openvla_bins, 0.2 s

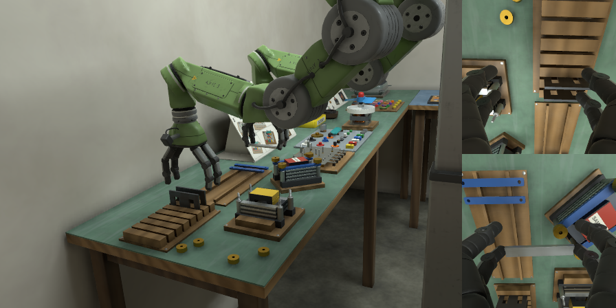R 109 -35 1282, 6 96 28, 87 9 -49, 91, tips 18 -54 146, 18 53 146, -18 55 147, -18 -54 146. L -97 64 1011, 8 96 28, -86 -7 50, 106, tips 18 61 146, 18 -60 147, -18 -61 147, -18 61 146. Base. Camera 464, -7 -96 -28

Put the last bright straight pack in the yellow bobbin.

129 128 129 128 128 128 185 128 128 128 128 128 128 128 128 128 128 128 128 109 131 153 128 128 128 214 128 128 128 128 128 128 128 128 128 128 128 128 128 128 128
